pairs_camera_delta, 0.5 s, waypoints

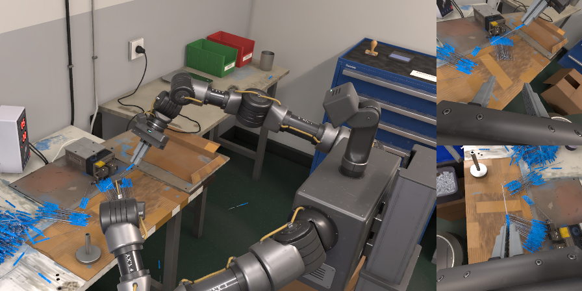R -267 48 1568, -51 86 4, -82 -50 29, 4. L -265 180 1386, -14 6 99, 99 2 14, 52. Camera 1019, 11 -85 -51

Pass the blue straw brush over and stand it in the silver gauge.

R: position x=+0 y=+0 z=+0 rotation rx=+21.4 ry=-36.6 rz=-1.4 grip=-4 | L: position x=-21 y=-33 z=+65 rotation rx=-13.0 ry=+5.7 rz=+6.3 grip=-10
